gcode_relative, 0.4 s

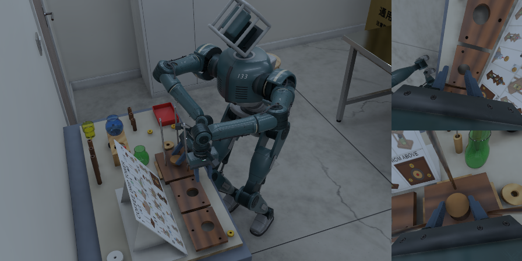R 505 -6 71, 56 -33 -76, -50 -86 0, 54. L 587 226 160, 0 0 -100, 87 -49 0, 39. Base. Camera 1401 987 1252, -57 -55 -61, -67 74 -5

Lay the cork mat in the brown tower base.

T1 G91 G1 X-4.5 Y2.1 Z-2.4 A0.2 B0.0 C0.0 S52.0
